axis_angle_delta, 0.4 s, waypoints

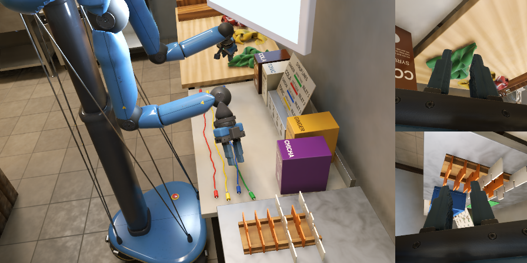R 391 -352 996, 9 -59 -80, 87 43 -22, 28. L 483 396 994, 7 52 -85, -63 69 37, 28. Base. Camera 283 -1187 1838, -1 77 -64, 99 -9 -12

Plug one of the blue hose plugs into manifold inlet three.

right position: 1.5 6.7 -1.7; rotation: -0.04 -0.37 -0.93 28.4
left position: -2.3 -0.2 -1.4; rotation: 0.10 -0.60 0.80 34.1
base: 0.0 0.0 0.0
